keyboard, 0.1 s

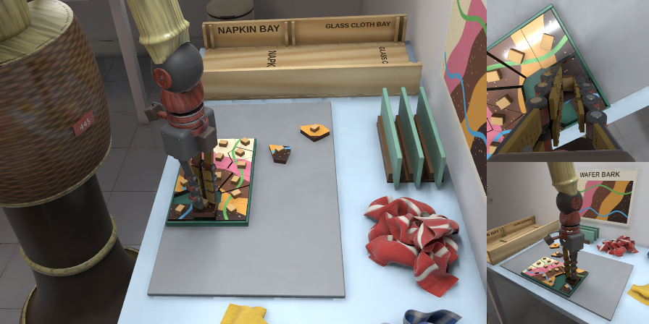R -140 706 762, 0 100 -1, -55 0 -84, 13. Camera 768, -6 64 77, 100 9 0

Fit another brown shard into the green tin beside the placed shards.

> f2 x2
